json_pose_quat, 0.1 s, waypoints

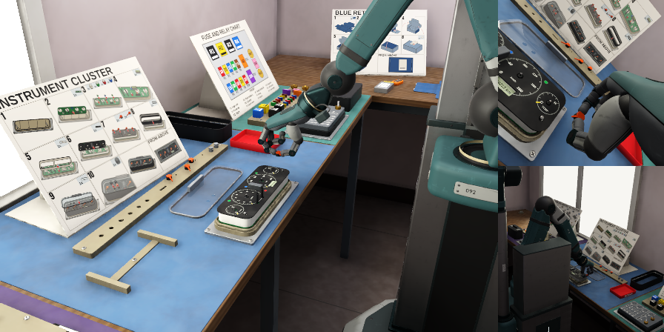R 105 -450 62, 0 -7 -100, 7 -100 7, 3, tips 18 34 106, 19 58 107, 7 45 63. Base. Camera 1044 -103 514, -82 -37 -43, -41 91 -1
{"arm": {"position": [0.105, -0.450, 0.062], "rotation": [0.033, 0.999, 0.035, 0.001], "gripper": 0.003, "thumb": [0.018, 0.034, 0.106], "index": [0.019, 0.058, 0.107], "middle": [0.007, 0.045, 0.063]}, "base": [0.000, 0.000, 0.000]}

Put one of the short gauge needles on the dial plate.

{"arm": {"position": [0.106, -0.450, 0.062], "rotation": [0.033, 0.999, 0.034, -0.001], "gripper": 0.000, "thumb": [0.018, 0.038, 0.104], "index": [0.019, 0.053, 0.105]}, "base": [0.042, 0.000, 0.000]}
